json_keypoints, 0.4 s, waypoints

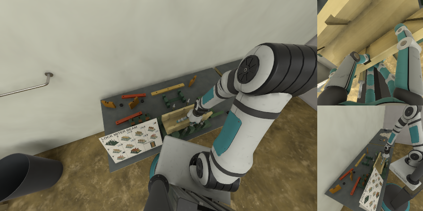R 383 55 162, 1 0 -100, -80 -60 -1, 8, tips 0 -12 146, 89 -29 145, 7 10 146, -6 10 146, -100 -33 140. Base. Camera 6 207 949, 48 14 -86, 29 -96 0
{"arm": {"points": [381.4, 54.8, 281.5, 394.1, 63.1, 161.7, 371.9, 46.3, 161.4], "thumb": [0.0, -12.0, 145.8], "index": [89.3, -29.0, 145.0], "middle": [6.6, 9.9, 146.2], "ring": [-6.2, 10.1, 145.8], "little": [-100.0, -32.6, 139.9]}, "base": [0.0, 0.0, 0.000]}

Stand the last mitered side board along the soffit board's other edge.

{"arm": {"points": [380.9, 54.6, 273.5, 394.7, 64.7, 153.5, 367.4, 43.6, 153.6], "thumb": [0.0, 16.4, 123.1], "index": [90.0, -28.9, 145.1], "middle": [-5.6, -14.9, 126.2], "ring": [5.8, -12.8, 127.0], "little": [-99.9, -32.5, 140.3]}, "base": [0.0, 0.0, -0.001]}
